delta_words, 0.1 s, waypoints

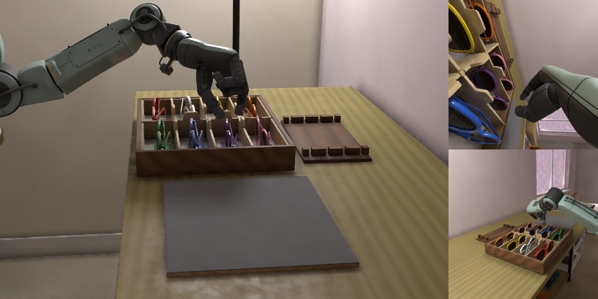R 11 355 1192, 21 69 -69, 98 -20 9, 7, tips 20 38 149, 21 75 150, 8 52 89, -13 49 80. Base. Camera 467, 0 35 94, 100 0 0

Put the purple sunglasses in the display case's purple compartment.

R up 6 tipaway 0 open 1t500498500m500500500r500500500 B501500500
